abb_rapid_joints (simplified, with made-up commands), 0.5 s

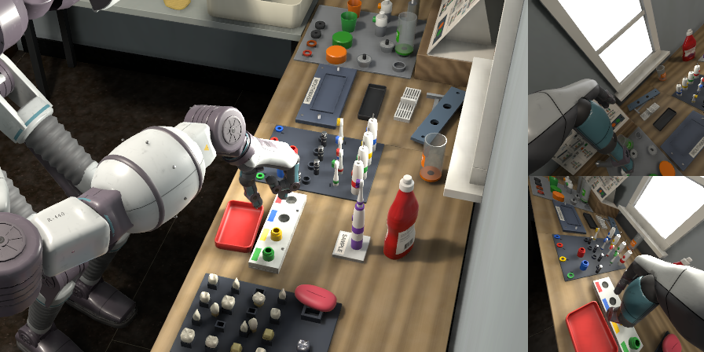R joints 115 36 -94 123 56 -56 38, 596 81 72, -1 -2 -100, 55 83 -2, 18, tips 22 31 153, 23 85 155, 9 55 93. L joints 20 66 56 113 77 -97 3, 513 652 318, 0 0 -100, -100 0 0, 119, tips 21 13 152, 30 -130 154, 6 -130 154. Torso joints 290. Camera 1278 -934 1269, -41 60 -68, 83 55 -2
T_ROB_R: MoveAbsJ [115.2,35.7,-93.8,122.6,56.4,-56.4,38.0], v10, fine, tool0;
T_ROB_R: g_MoveTo 18.4;
T_ROB_R: Set_thumb [21.6,31.3,153.0];
T_ROB_R: Set_index [22.7,85.5,154.8];
T_ROB_R: Set_middle [8.9,54.8,92.7];
T_ROB_L: MoveAbsJ [20.3,65.7,55.9,113.4,76.9,-96.7,2.7], v10, fine, tool0;
T_ROB_L: g_MoveTo 119.0;
T_ROB_L: Set_thumb [21.4,13.5,151.9];
T_ROB_L: Set_index [29.9,-129.6,153.6];
T_ROB_L: Set_middle [5.7,-130.1,154.5];
Set_torso [290.2];

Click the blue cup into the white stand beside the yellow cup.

T_ROB_R: MoveAbsJ [114.0,22.5,-92.9,121.1,50.7,-63.3,48.9], v300, fine, tool0;
T_ROB_R: g_MoveTo 18.7;
T_ROB_R: Set_thumb [21.8,31.1,153.1];
T_ROB_R: Set_index [23.0,85.7,155.0];
T_ROB_L: MoveAbsJ [20.3,65.6,55.8,113.4,76.9,-96.6,2.7], v10, fine, tool0;
